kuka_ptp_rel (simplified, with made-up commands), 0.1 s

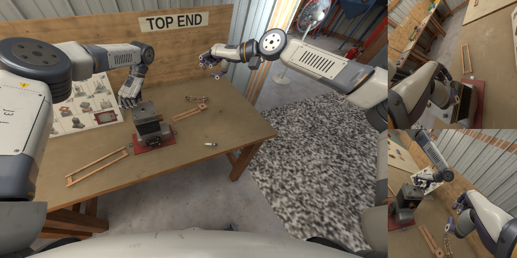R joints 92 43 -85 89 122 -35 -33, 633 -51 360, 21 45 -87, 37 78 50, 11, tips 18 29 107, 18 65 108, 6 44 74, -10 41 66, -21 39 59. L joints 103 17 -126 50 116 -112 172, 600 266 219, -2 1 -100, 84 -53 -2, 12, tips 17 -28 107, 17 -66 108, 6 -43 73, -10 -39 62, -22 -40 55. Torso joints 769. Base. Head 0 50. Camera 127 0 635, 64 0 -77, 0 -100 0

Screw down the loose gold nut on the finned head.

R: PTP_REL {A1 0.01, A2 -0.05, A3 -0.02, A4 -0.03, A5 -0.02, A6 0.01, A7 0.02}
L: PTP_REL {A1 0.63, A2 -0.18, A3 -1.50, A4 0.54, A5 1.17, A6 0.96, A7 -0.04}
L: GRIP(12.0)
L: SET_middle({middle_x 0.0, middle_y 0.1, middle_z 1.2})
